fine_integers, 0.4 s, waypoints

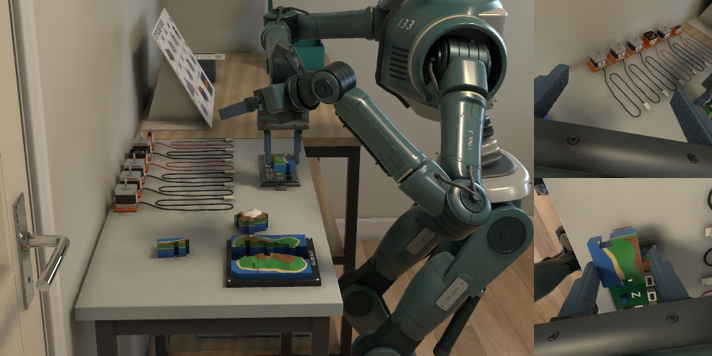R 367 12 68, 0 0 -100, 100 1 0, 51. L 448 237 246, 70 -60 -40, -68 -73 -10, 110. Base. Camera 474 1728 673, -4 -93 -35, -100 4 0
36737,1185,6830,22120,22295,-57,5137,44787,23665,24559,21864,-9438,14965,11000,0,0,0

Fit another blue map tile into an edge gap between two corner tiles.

36739,1186,6840,22121,22290,-60,4230,44773,23664,24584,21861,-9440,14966,11000,0,4236,8
